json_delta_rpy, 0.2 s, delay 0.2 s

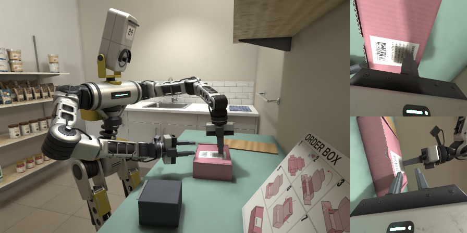R 477 45 110, 66 75 -4, 4 1 100, 34. L 569 133 89, 8 3 -100, 93 36 8, 0. Base. Camera 866 -643 405, -55 81 -20, 82 57 0

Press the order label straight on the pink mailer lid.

{"right": {"position": {"x": 13.8, "y": -38.5, "z": 13.4}, "rotation": {"roll": 0.6, "pitch": -0.6, "yaw": 0.0}, "grip": 0.37}, "left": {"position": {"x": -12.3, "y": -5.0, "z": -9.5}, "rotation": {"roll": 0.9, "pitch": 0.6, "yaw": -10.6}}}
